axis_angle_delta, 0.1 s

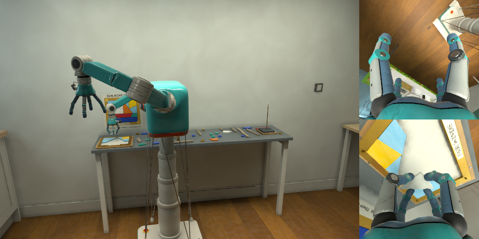R 402 -504 90, -2 -1 -100, 99 14 -2, 32, tips 0 -23 123, 22 0 122, 0 23 122, -24 0 122. L 389 428 485, 0 0 -100, 0 -100 0, 126, tips 0 73 123, 73 0 123, 0 -73 123, -73 0 123. Base. Camera 139 1592 738, -14 -96 -26, -99 15 -2

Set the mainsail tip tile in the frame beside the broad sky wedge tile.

right position: -0.8 -0.5 -2.0; rotation: 0.04 0.02 -1.00 0.4; gripper: 1.7; thumb: 0.0 1.0 -0.4; index: -1.4 -0.4 -0.6; middle: 0.1 -1.0 -0.4; ring: 1.2 -0.4 -0.5
left position: 0.0 0.0 0.0
base: 0.0 0.0 0.0
